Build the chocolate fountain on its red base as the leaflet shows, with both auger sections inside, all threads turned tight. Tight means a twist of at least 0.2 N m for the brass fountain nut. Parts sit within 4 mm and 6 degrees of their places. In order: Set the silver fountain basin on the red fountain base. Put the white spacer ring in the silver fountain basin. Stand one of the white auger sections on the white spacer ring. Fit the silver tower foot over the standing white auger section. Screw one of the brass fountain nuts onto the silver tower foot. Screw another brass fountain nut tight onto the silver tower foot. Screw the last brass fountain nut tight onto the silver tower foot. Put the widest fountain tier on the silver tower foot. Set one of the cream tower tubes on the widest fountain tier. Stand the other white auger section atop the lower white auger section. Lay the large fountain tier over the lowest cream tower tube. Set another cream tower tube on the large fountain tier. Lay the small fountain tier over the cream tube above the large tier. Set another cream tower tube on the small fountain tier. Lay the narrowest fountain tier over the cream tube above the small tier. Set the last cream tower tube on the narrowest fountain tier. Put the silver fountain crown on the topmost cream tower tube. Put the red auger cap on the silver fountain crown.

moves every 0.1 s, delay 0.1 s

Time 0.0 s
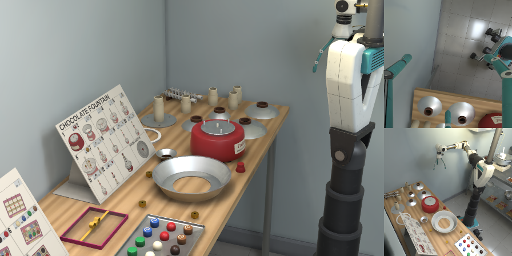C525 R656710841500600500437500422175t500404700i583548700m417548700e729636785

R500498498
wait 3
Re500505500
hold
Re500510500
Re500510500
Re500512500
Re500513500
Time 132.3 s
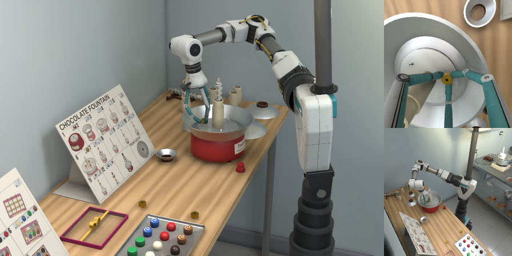C525 R518741788519598498464509593019t500483698i513505698m487509699e570667847

R503498502500567500500t500506498i487498496m510490495
R503498500500552500500t500507498i485497496m512489495
R502498499500532500500t500505498i488498496m510491496
Ri488498496
R501498498500507500500
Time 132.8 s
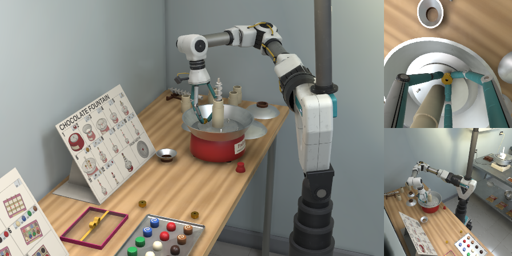C525 R518742788512598485537509592019t500483698i513506698m486509699e580676852

Rt500506499i487498496m511490495
Rt500508498i484496495m515488494
Rt500510497i481494493m517486492
R501498498500498500500t500508497i485495494m514489494
R501498498500490500500t500502499i495498498m505496498
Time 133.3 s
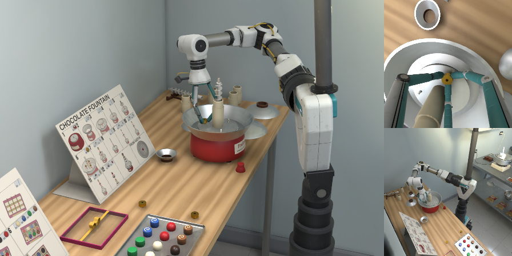C525 R518742788511598485540509591019t500483698i512507698m486508699e580676852

R500498497501479500500t500499500i501500500m499500500
R500498496501459500500t500498500i501501500m499501500
R500499496500441500500i501500500e478483490
R499499496500427500500e474483488
R500499495500422500500t500501500
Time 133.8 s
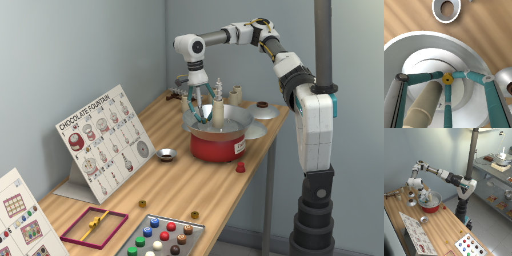C525 R518741788517598492497509600024t500481698i514509699m484510699e576671850

R501499495500427500500t500502500
R502499495500439499500t500496502i501501501m501499501
R501499498500473499500t500503500i492496498m508495498
R501499500500508500500t500511496i482490493m518489493
R501499502500542500500t500519493i476486489m524486489e513513509
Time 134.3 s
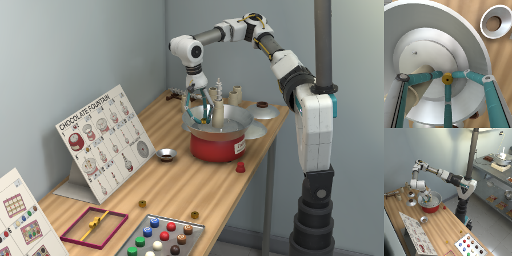C525 R518742788518598506429509570021t500482699i513508699m485508699e568665845

R502498503500564501500t500513495i480489491m521488491
R502498503500576500500t500511496i481490492m518488492
R502498502500579500500i482490493m517488493
R503498501500573500500
R503498500500561500500t500509498i486492495m513491495e526529513
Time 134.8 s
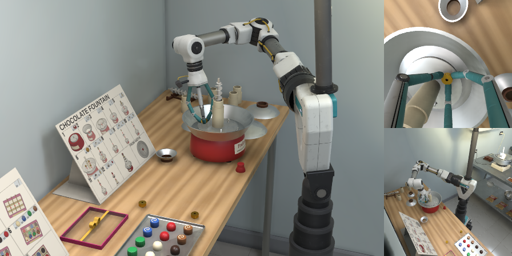C525 R518742788516598490505509599019t500483697i512507698m487508699e575671850

R501498499500528500500t500503499i495497498m505497498
R500498498500492500500t500499500i501500500m500501500
R499498496500458500500
R498498495500436500500
R499498495500425500500m501499500e473477486
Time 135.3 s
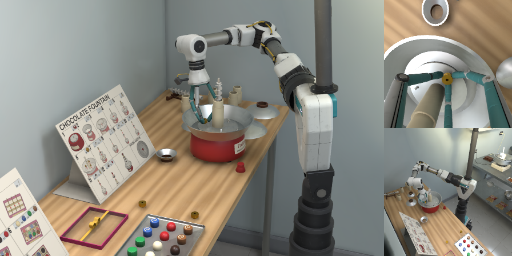C525 R518742788514598488517509598022t500482698i514509699m485509699e578674851

R500499495500421500500e475482487
R501499495500426500500m502499499e479488489
R501499496500439500500t500498502i501501501m501500500
R501499498500472500500t500501502i502501501m499500500
R501499500500508500500t500498501i501500500
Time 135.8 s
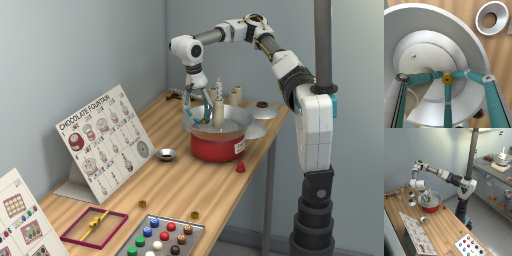C525 R518741787518598505431509572024t500480699i515509699m485509699e569666846

R501499502500542500500t500506498i490494497m510494497
R501499503500564500500t500513495i482490493m518490493
R502499503500576500500t500515495i480489492m521488492e526524515
R503498502500579500500t500513496i481491493m518488493
R503498501500573500500t500511497i483492494m516488494
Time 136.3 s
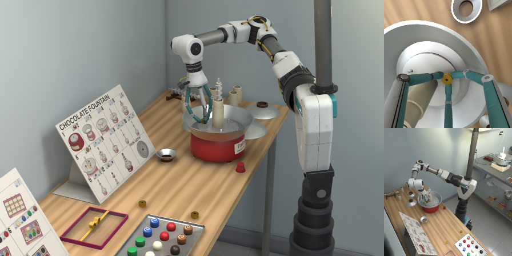C525 R518742788517598494485509598019t500483698i513506698m488509699e573669848

R503498500500561500500t500508498i487494496m511491496
R502498499500528500500t500503499i496498499m504497499
R500498498500492500500t500499500i501500500m500501500
R499499496500458500500i501500500m499501500e483488493
R498499495500436500500t500499500
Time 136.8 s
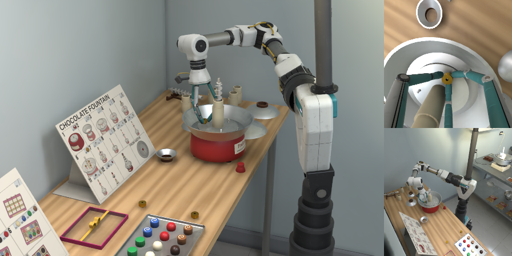C525 R518741788512598486532509594022t500482698i515508699m486510699e580675852

R499499495500425500500m500500499
R500499495500421500500
R501499495500426500500m502499499e480486489
R502499496500439500500t500500501i500502500m500498500e485491491
R501499498500472500500t500502500i495499499m504496499e495499498
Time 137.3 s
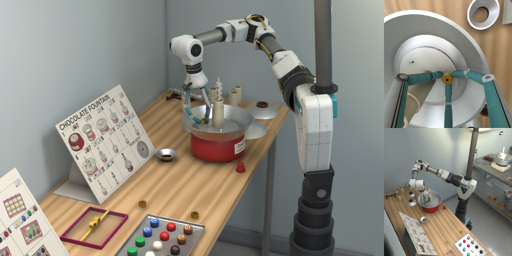C525 R518742787518598502442509581023t500481698i515507699m485510699e570667847

R501498500500508500500t500510497i485493495m514492495
R501499502500542500500t500512496i483490494m517491494
R501499503500564500500t500510497i487492495m514492495
R502498503500576500500t500507498i487495496m511492496e526524515
R503498502500578500500t500506498i488498496m509492496
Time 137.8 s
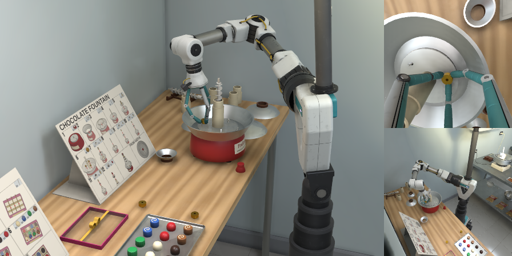C525 R518742788518598496474509596019t500483698i514505699m487509699e573669848

R503498502500567500500i488499496m508492496
R502498501500551500500t500505499i490500497m507492497
R502498499500532500500
hold
hold
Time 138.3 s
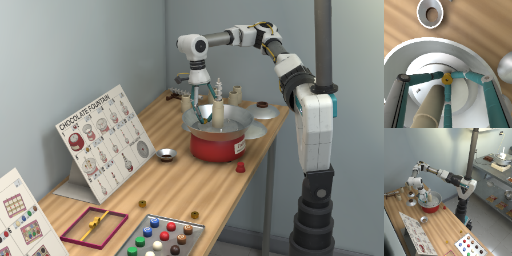C525 R518742788511598486537509593020t500483699i513507698m485508699e580675852

hold
Rt500503499i492499498m507493497
hold
R501498498500499500500t500502499i494499498m505495498
R501499498500491500500t500501500i498500500m502498500
R501499498500479500500t500499500i501500500m499500500
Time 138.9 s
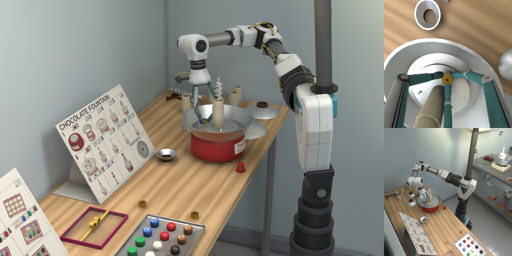C525 R518742788511598486538509592021t500483698i513508699m485509699e580675852

R500499497501459500500i501500500m499501500e485488494
R499499496501441500500t500499500i501500500
R499499495500427500500
R500499495500422500500e476484488
R501499495500426500500i500500499
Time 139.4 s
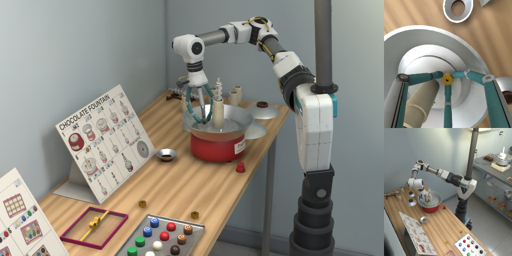C525 R518742788517598496477508597024t500481699i515509699m484510699e574670849

R502499496500439499500t500501501i500501500m501499500
R501499498500473500500t500503500i495497499m505497499
R501499500500509500500t500510497i485492495m515491495
R501498502500542500500t500517493i477486490m523487490
R501498503500563500500t500513495i483490493m518489492e519519512
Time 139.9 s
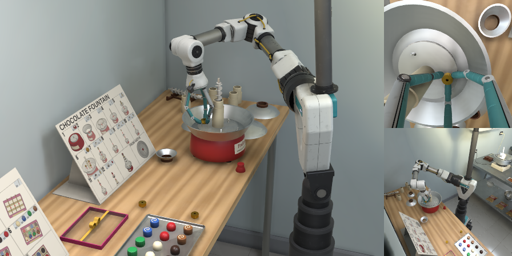C525 R518742788517598504435508575019t500483699i513507699m486509699e569666846

R502498502500575500500t500509497i486492495m512491495
R502498502500579500500t500508498i487494496m510491496
R503498502500574500500t500508498i488494496
R503498501500561500500t500506498i491495497m508494497
R502498499500528500500t500502499i497498499m503498499
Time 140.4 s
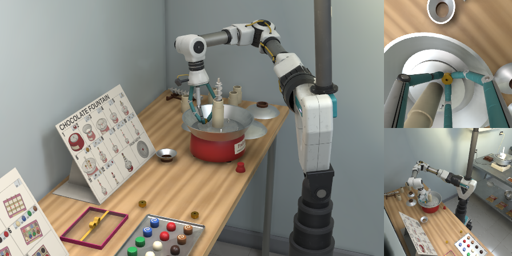C525 R518742788512598487531509595019t500483699i513507699m486508699e579675852

R500498497500492500500t500500499i501500500m500501500
R499498496500458500500t500499500i501501500m499501500e484486493
R498499495500436500500t500499500i501500500e476483490
R499499495500425500500
R500499495500421500500
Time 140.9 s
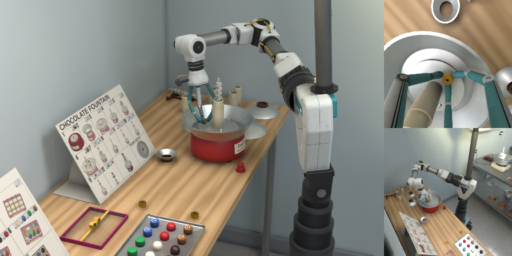C525 R518742788516598492498509600024t500482698i515509699m484510699e576672850

R501498496500426500500
R501499496500439500500t500500501m499500500
R501499498500472500500t500501500i496498499m504497499
R501499499500508500500t500509497i486492495m514491495
R501499501500542500500t500516494i479488491m522487491e512512508
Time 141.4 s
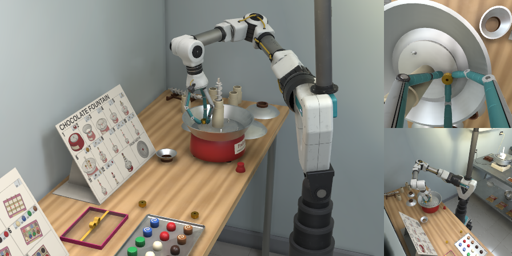C525 R518742787517598505429508570022t500482699i514508699m485509699e569665846

R502498502500564500500t500514495i481490492m519488492
R502498503500576500500t500511497i482493494m517488493
R503498503500579500500m516488493
R503498502500574500500t500507498i486496496m512490495e529529515
R503498501500561500500t500506498i489497496m510493496
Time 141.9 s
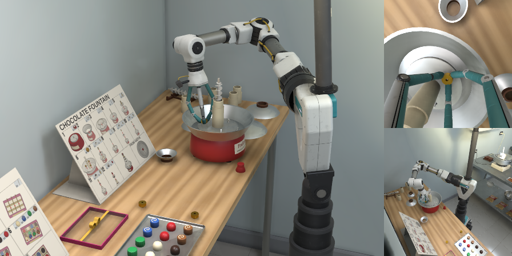C525 R518742788515598491505508600019t500483698i513506698m487509699e575671850

R502498499500528500500t500502499i496499499m504498499
R501498498500492500500t500500499i501500500m500501500
R499498496501458500500t500499500m499501500
R499499495501436500500e476480489
R499499495500424500500e474481488
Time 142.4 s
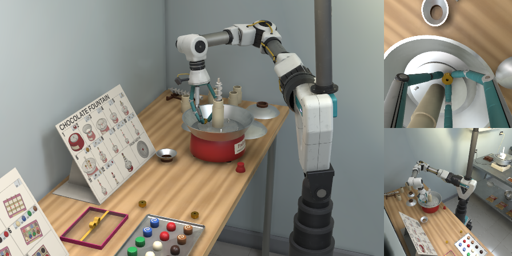C525 R518742788513599489517508598023t500481698i515507699m484510699e578674851

R500499495500421499500e476485489
R501499496500426499500t500501500
R502499496500439499500t500499502i501502501m500498501
R501499498500472500500t500500501i496500499m503497499
R501499500500508500500t500508497i486494495m513492495
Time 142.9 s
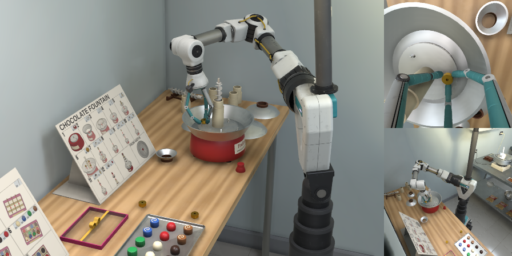C525 R518742787517598505431508572024t500481699i516508699m484509700e569666846

R501499501500542500500t500516494i478488491m522487491
R501498502500564500500t500510496i484491494m517490493
R502498502500576501500t500507498i487494496m512492496e526524515
R502498502500578501500i488494496m511492496
R503498501500567500500t500507498
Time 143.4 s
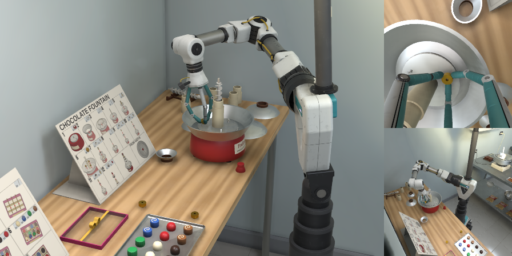C525 R518742788516599495484508598020t500483698i513507698m486509699e573669848

R502498500500552500500i487493495m513491495
R501498499500532500500
hold
Rt500508498i486493495
Rt500510497i484492494m516490493
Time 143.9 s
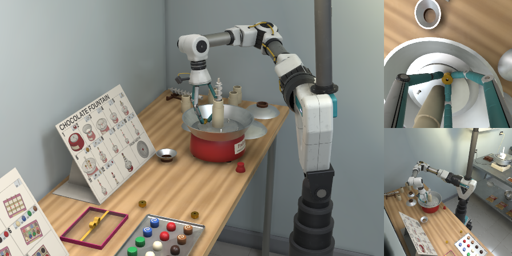C525 R518742788511599487539508592020t500483698i513507698m486508699e580675852

Ri483491494m517489493
R501498498500500500500i484491494m516489493
Rt500509497i485491494
R501498498500498500500t500506498i489493496m511492496
R500498498500490500500t500502500i496498499m504497499
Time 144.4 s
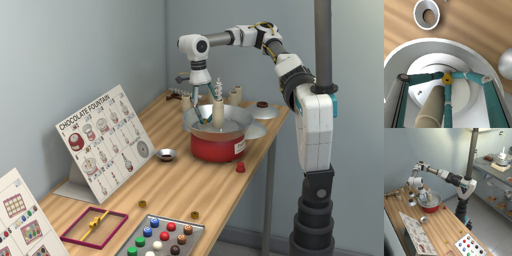C525 R518742788511599486540508591019t500483698i513507698m486509699e580675852

R500498497500478500500t500499500i500501500m499500500
R499498496500458500500t500499500i501501500m499501500e486490495
R499499496500440500500t500499500
R499499495500427500500
R500499495500422500500t500501500
